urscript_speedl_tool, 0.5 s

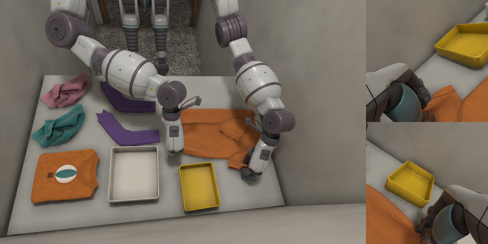R 63 779 240, -1 100 -3, 6 -3 -100, 0, tips 21 48 154, 36 59 154, 7 62 155. L 377 801 179, 0 100 0, 17 0 99, 19, tips 21 -37 153, 30 -75 155, 6 -77 154. Base. Camera 822, 12 90 42, 99 -13 0

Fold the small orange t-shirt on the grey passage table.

speedl(in_tool([0.000, 0.000, 0.000, 0.00, 0.00, 0.00]), a=5) # right
rq_move(255) # right
set_thumb([0.000, 0.000, 0.000]) # right
set_index([0.000, 0.000, 0.000]) # right
set_middle([0.000, 0.000, 0.000]) # right
speedl(in_tool([0.000, 0.008, -0.001, 0.00, 0.00, 0.00]), a=5) # left
rq_move(251) # left
set_thumb([0.000, -0.015, 0.001]) # left
set_index([0.000, 0.018, 0.001]) # left
set_middle([0.000, 0.017, 0.001]) # left
set_base([0.000, 0.000, 0.000])
